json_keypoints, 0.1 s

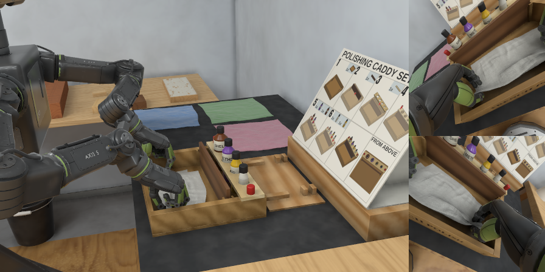R 401 -280 30, 0 5 -100, 100 4 0, 9, tips 16 37 123, 23 61 124, 6 60 124, -10 40 64, -21 39 58. L 399 -74 34, 0 -5 -100, -100 -2 0, 18, tips 15 -30 125, 24 -64 125, 7 -63 125, -10 -40 66, -21 -39 60. Base. Camera 328 -1173 591, 17 91 -39, 98 -21 -5
{"right": {"points": [401.4, -286.8, 149.6, 386.8, -280.9, 29.8, 415.5, -279.9, 29.8], "thumb": [15.7, 36.6, 122.7], "index": [23.0, 60.9, 124.5], "middle": [6.3, 59.9, 123.9], "ring": [-9.8, 40.2, 64.3], "little": [-21.3, 39.0, 57.8]}, "left": {"points": [398.8, -67.5, 153.5, 379.8, -73.9, 33.6, 418.1, -73.3, 33.6], "thumb": [15.4, -30.2, 124.6], "index": [23.6, -63.6, 125.5], "middle": [6.6, -63.5, 125.4], "ring": [-9.8, -40.1, 66.2], "little": [-20.9, -38.7, 59.7]}, "base": [0.0, 0.0, 0.000]}

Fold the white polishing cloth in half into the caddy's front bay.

{"right": {"points": [398.1, -286.6, 149.6, 387.9, -280.6, 29.8, 407.9, -279.9, 29.8], "thumb": [16.1, 41.7, 121.6], "index": [22.5, 57.6, 123.1], "middle": [6.3, 57.3, 122.7], "ring": [-9.8, 40.2, 61.5], "little": [-20.2, 39.4, 55.4]}, "left": {"points": [396.1, -67.8, 152.3, 376.7, -74.1, 32.5, 415.5, -73.4, 32.4], "thumb": [15.4, -29.7, 124.3], "index": [23.8, -62.8, 125.5], "middle": [6.7, -62.9, 125.8], "ring": [-9.9, -40.3, 65.5], "little": [-20.9, -39.2, 59.4]}, "base": [-0.1, 0.1, 0.000]}
